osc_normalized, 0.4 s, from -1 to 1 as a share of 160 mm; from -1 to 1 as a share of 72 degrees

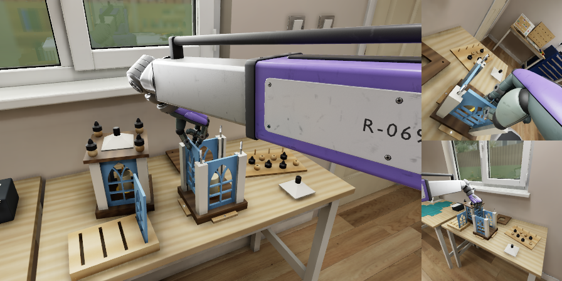R 733 100 211, 1 1 -100, 2 -100 -1, 0, tips 15 39 122, 24 53 121, 6 54 123, -7 28 65, -17 30 60. Base. Camera 107 312 550, 82 -35 -44, -38 -92 1

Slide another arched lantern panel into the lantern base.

[0.000, -0.004, -0.140, 0.000, 0.000, 0.000, 0.99, 0.000, 0.000, 0.000, 0.000, 0.000, 0.000, 0.000, 0.000, 0.000, 0.000, 0.000, 0.000, 0.000, 0.000, 0.000, 0.000, 0.000, 0.000]
